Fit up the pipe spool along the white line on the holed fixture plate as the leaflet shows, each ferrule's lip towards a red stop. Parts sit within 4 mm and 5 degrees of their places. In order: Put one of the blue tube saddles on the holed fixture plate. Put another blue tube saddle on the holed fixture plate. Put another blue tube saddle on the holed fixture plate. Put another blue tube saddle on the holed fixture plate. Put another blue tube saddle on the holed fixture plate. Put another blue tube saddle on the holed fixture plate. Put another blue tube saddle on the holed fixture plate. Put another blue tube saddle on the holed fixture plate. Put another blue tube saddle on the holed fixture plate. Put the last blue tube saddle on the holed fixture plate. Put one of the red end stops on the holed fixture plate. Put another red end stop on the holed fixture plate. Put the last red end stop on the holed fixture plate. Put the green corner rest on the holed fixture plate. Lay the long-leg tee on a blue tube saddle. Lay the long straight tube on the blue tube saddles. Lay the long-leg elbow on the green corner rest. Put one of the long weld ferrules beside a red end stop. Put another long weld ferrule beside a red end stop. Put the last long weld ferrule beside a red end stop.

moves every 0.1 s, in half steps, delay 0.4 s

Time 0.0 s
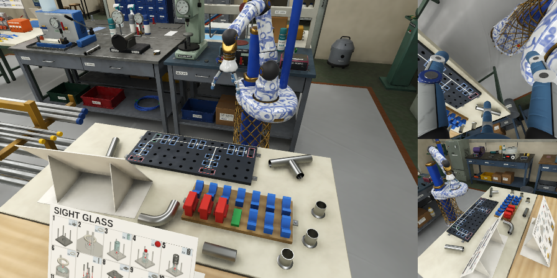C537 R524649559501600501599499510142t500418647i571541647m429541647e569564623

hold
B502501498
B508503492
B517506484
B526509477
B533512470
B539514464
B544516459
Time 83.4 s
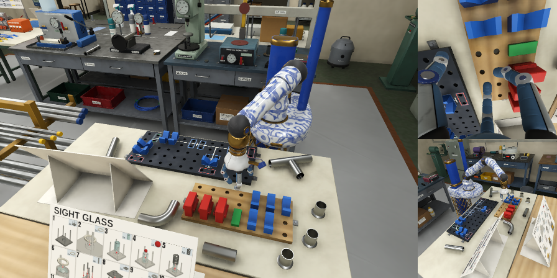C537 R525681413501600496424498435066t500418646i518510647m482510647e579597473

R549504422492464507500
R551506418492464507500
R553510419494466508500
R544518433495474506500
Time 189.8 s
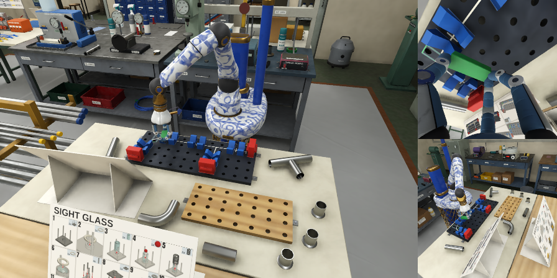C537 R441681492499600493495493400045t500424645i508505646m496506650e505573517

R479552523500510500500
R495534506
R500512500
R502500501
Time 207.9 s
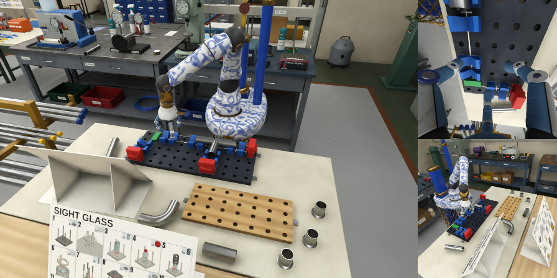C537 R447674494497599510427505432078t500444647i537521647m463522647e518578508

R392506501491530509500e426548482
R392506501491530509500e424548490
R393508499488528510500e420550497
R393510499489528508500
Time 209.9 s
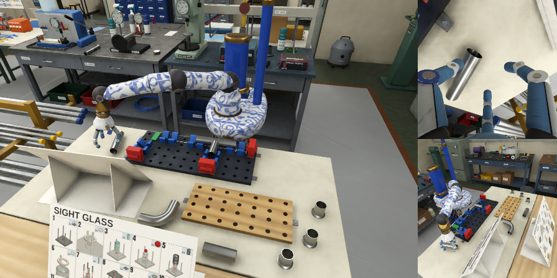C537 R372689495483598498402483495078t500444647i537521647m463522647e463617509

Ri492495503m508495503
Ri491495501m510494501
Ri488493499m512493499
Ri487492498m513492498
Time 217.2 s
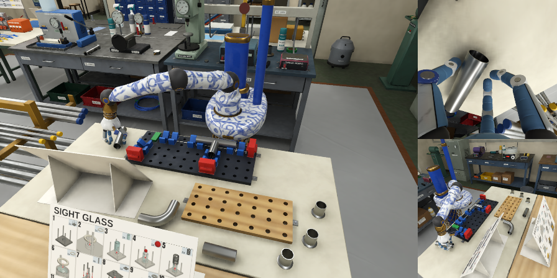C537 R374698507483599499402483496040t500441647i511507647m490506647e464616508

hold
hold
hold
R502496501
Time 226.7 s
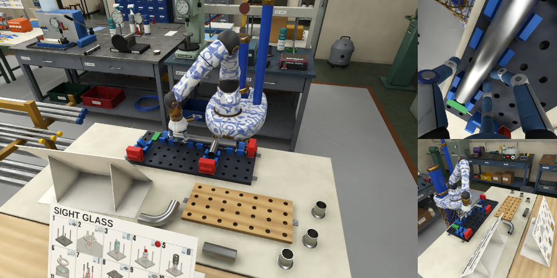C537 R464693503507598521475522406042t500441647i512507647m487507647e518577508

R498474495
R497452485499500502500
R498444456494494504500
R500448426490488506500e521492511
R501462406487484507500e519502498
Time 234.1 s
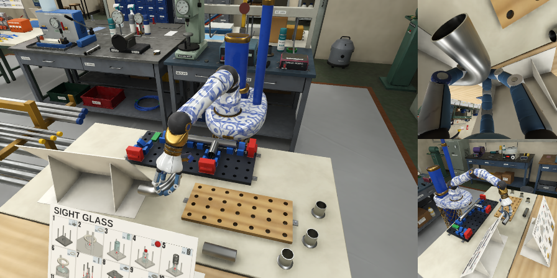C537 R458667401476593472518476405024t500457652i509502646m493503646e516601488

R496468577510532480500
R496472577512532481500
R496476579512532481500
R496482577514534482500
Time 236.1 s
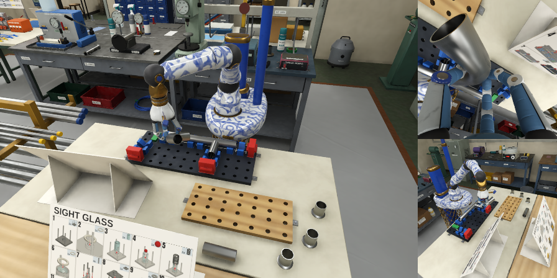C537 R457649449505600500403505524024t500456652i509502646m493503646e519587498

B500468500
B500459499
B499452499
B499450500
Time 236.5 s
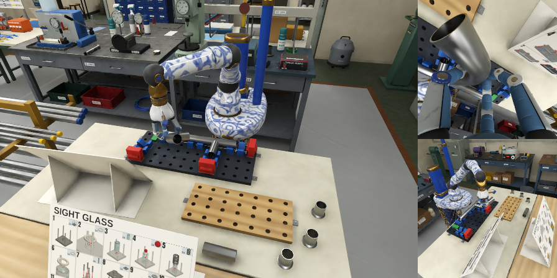C537 R454649450505600500403505523024t500456652i509502646m493503646e516587499

B500452500
B500458499
B500468499
R502498501500502500500 B500480500
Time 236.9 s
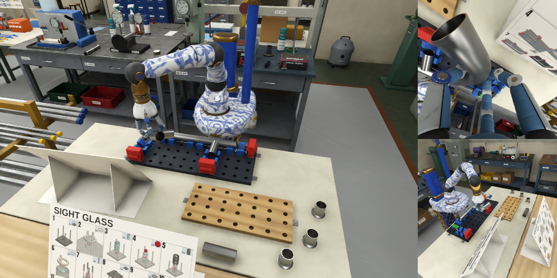C537 R435649455505600500403505524024t500456652i509502646m493503646e497587504

hold
hold
hold
hold
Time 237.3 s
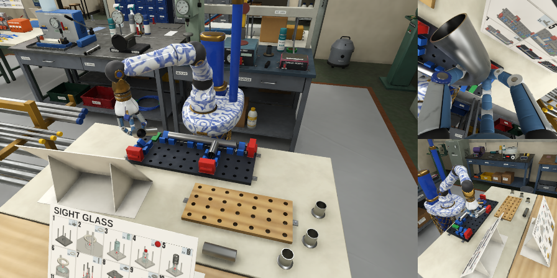C537 R420649459505600500403505524024t500457652i509502646m493503646e483587507

hold
hold
R499496533505514494500
R497494566513528489500
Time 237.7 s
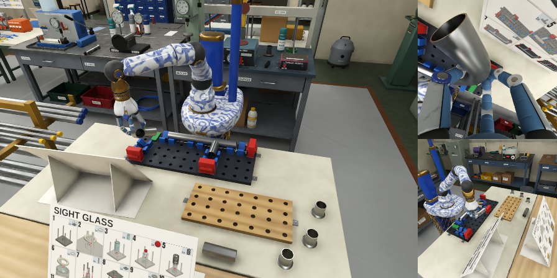C537 R421649459505600500403505524024t500456652i509502646m493503646e483587507

R496494581515534488500
R496498581517534489500
R498502582520534488500
R498504582522534489500e496502500
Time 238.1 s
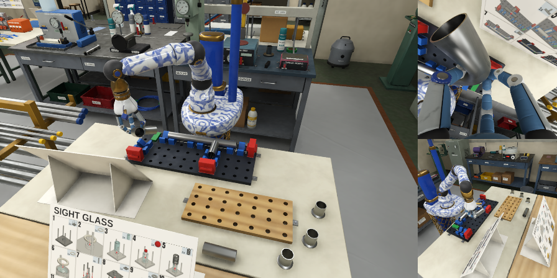C537 R421649466509600504406507534024t500456652i509502646m493503646e483586509

R498508582521532490500e496504495
R500512583521532490500
R498518587522534491500
R498524587524532492500
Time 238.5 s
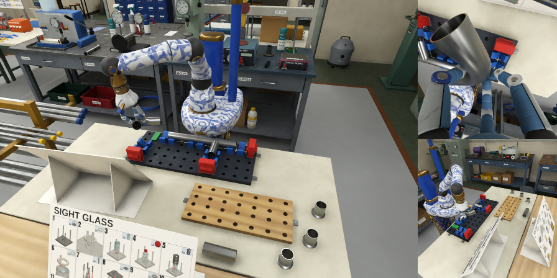C537 R420649483519597513418508557024t500457652i509502646m493503646e482585510

R499536585524532492500
R500548583525532495500
R499566576525530495500e482540468
R500582561524526497500
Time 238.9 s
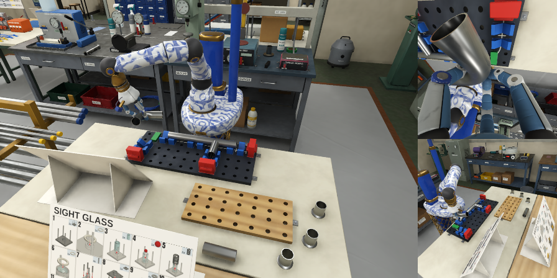C537 R421653501529593522435502576024t500457652i509502646m493503646e480585510

R500596536517518498500
R500600513509510500500
R499592502
R500572500500500500500e489540478
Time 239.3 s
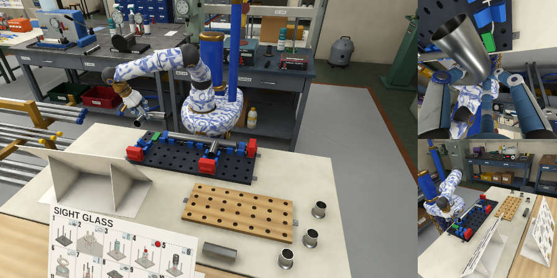C537 R421667517538587531453490588024t500456652i509502646m493503646e476593504

R500540500
hold
hold
hold
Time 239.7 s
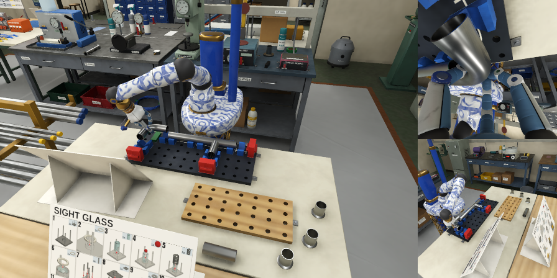C537 R421686519541585533457486589024t500456652i509502646m493503646e472603498

hold
R497498496499498497500
R496500494500496496500
R498504495500498496500
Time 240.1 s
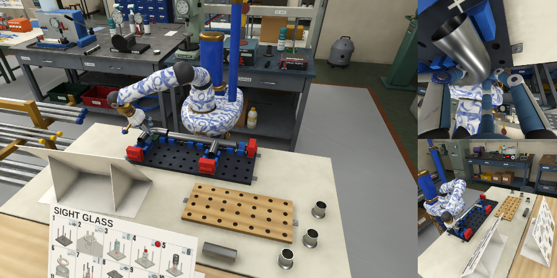C537 R421688519540585533457486589024t500456652i509502646m493503646e472604497

R502506496
R504510497
R505512498
R504510500
R504506500
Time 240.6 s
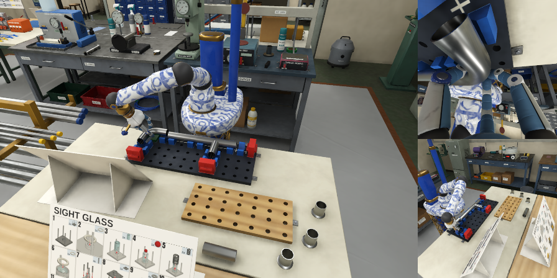C537 R421689518542584534455487588024t500456652i509502646m493503646e471605497

hold
R503500499
hold
hold
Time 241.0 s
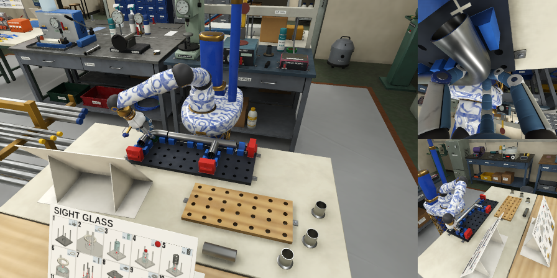C537 R422691518542584534455487588024t500456652i509502646m493503646e471606497

hold
Rt500477497i505503500m492505500
Rt500472497i508505500
Rt500469496i507505500m493505500
R500502500t500484496i505504500m496503501
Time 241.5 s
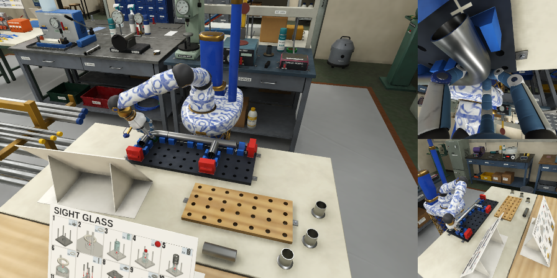C537 R422692518542584534455487588024t500456652i509502646m493503646e471606497

Rt500505499i499502501m501500501
Rt500512500i496501501
Rt500514500m503499500
Rt500510499m502500500
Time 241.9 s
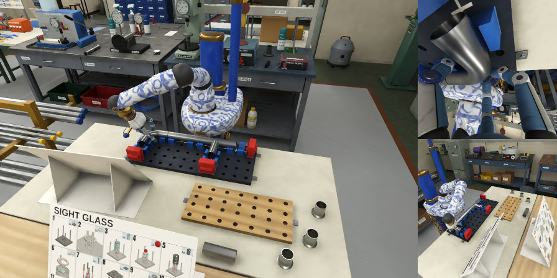C537 R422692518542584534455487588056t500425648i516506646m486507646e471606497

hold
hold
Rt500501500
Rt500501500
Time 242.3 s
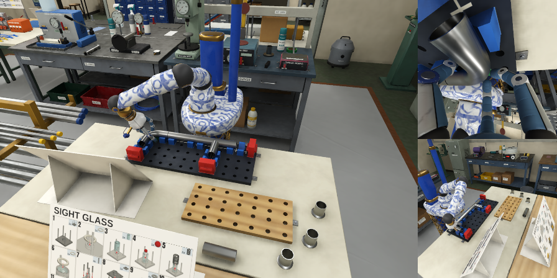C537 R422692518542584534455487588042t500440647i513507647m488507647e471606497

R498494499
R491470500
R488446496
R507436481494496499500
R535440462486492497500
R566456451479490496500e562450523
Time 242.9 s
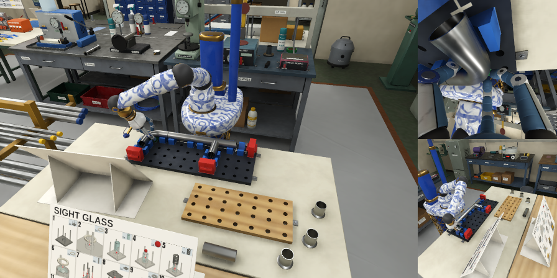C537 R422691518542584534455487588040t500444647i512507647m488507647e471605497

R586474443477490497500e577450526
R596484441474488498500e579450534
R596488439471486496500e574450540
R598492440470486498500e568454546
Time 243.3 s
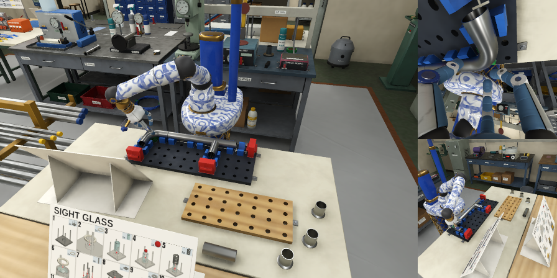C537 R426678512541586529452494587040t500444647i512507647m488507647e479595502

R596494439470486498500e566456552
R597494442467486499500e559458555
R597494442466484500500
R597496442466484500500
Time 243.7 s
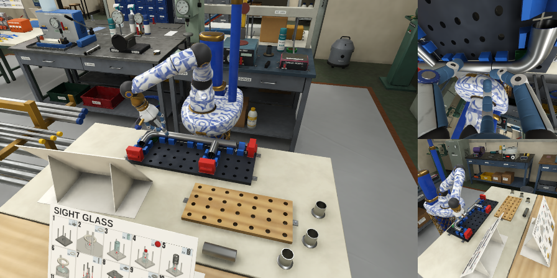C537 R446675499540590515444511582040t500444647i512507647m488507647e495585510

R597498442465482502500
R597498442464482504500e537474559
R597498442464484504500e534478556
R597500442463484506500e528482550
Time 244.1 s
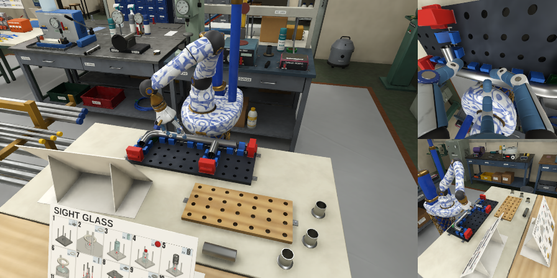C537 R467674486539592498434529570040t500444647i512507647m488507647e507577522

R596500444465482507500e524486546
R596500444464482509500e523490539
R595502443463484510500e522494532
R595502443463484510500e526500524
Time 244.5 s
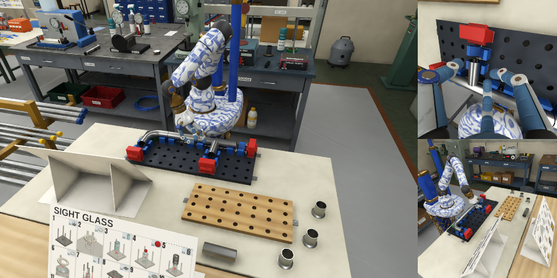C537 R487674473537591480425542552040t500444647i512507647m488507647e514572534

R596504444465484511500e532508516
R597504442464484513500e540516509
R598504440464486513500e549524505
R598506440463486515500e562534503
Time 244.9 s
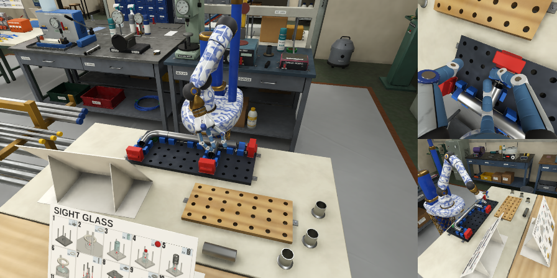C537 R508674461534586462417547531040t500444647i512507647m488507647e520571540

R600508441465486516500e575546503
R599510443465486516500e585560505
R600510441465488516500e590574508
R598510440467490517500e591586511
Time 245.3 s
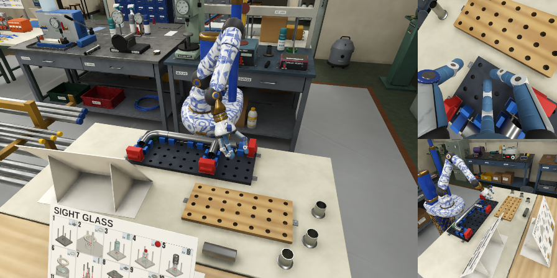C537 R528675448532578445410543510040t500444647i512507647m488507647e530576542

R598510440467490517500
R599514439468490518500
R599516439468492518500
R598520440471492517500
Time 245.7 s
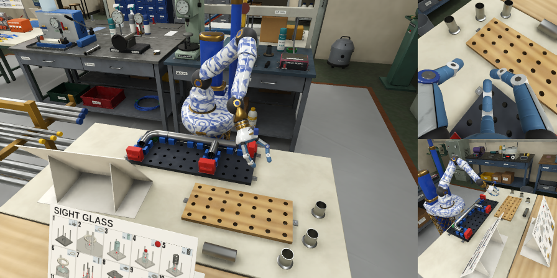C537 R549677435529566431406532492040t500444647i512507647m488507647e548590543

R598524440471492517500
R595532438474494516500
R587540444477494515500e527628482
R561550455484496510500e516622481
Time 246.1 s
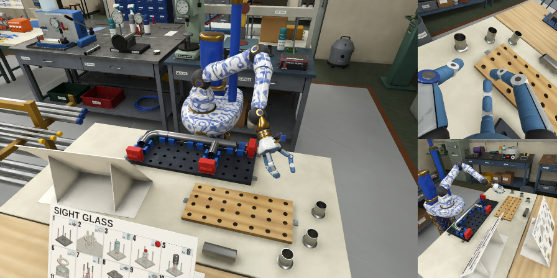C537 R570680422525554420403517481040t500444647i512507647m488507647e562610544

R536556469491498504500e506604488
R515538483495498502500e502568492
R503518495e501532498
R498504499e500508500
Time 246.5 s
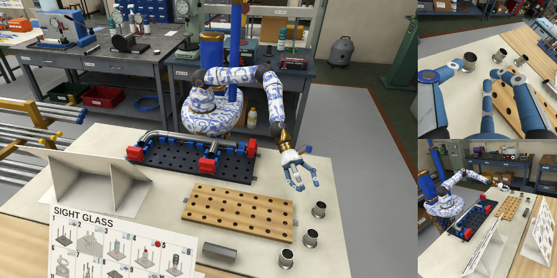C537 R588686410523543413403502475040t500444647i512507647m488507647e567633540

hold
hold
R498500499
hold
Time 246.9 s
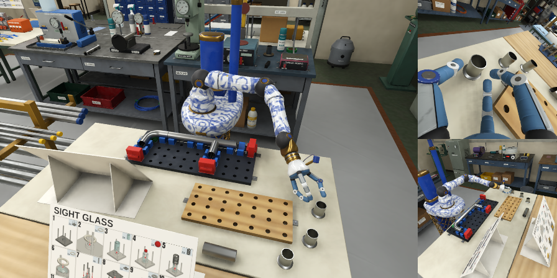C537 R591692407523541412403500474040t500444647i512507647m488507647e567641539

R498498499
R498498499
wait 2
R496502495
R492504489503500499500
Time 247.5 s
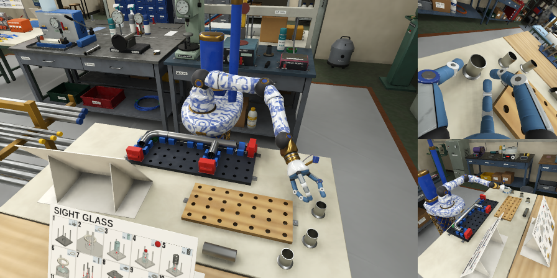C537 R591692407524541412403500474040t500444647i512507647m488507647e567641539

R497506489
R503506490
R508510488
R509514482
R512516481
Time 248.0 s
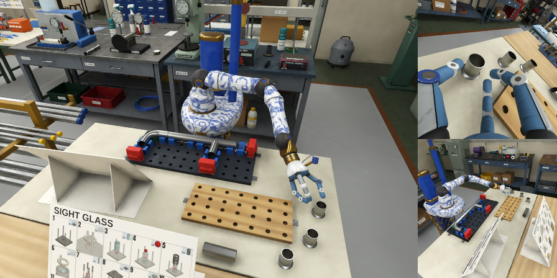C537 R590693405524542412403501474040t500444647i512507647m488507647e566641537

R511514483
R509510487
R505508489
R505504494
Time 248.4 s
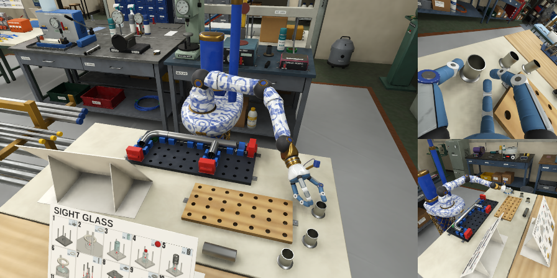C537 R592696402524542412403501474040t500444647i512507647m488507647e564642533

hold
hold
hold
hold
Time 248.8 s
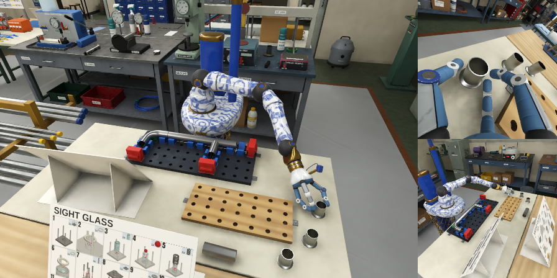C537 R594698399524542412403501474040t500444647i512507647m488507647e563644529

hold
R499502502
hold
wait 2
Rt500523500i495497500m505497500
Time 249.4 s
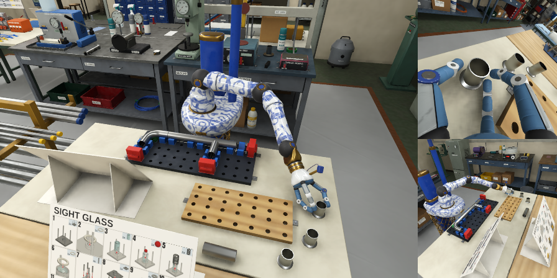C537 R594698399524542412403501474040t500444647i512507647m488507647e563644529

Rt500520502
Rt500519501
Rt500518500i495496499m504496499
Rt500521498i492492496m506493497
Ri490487494m508489495
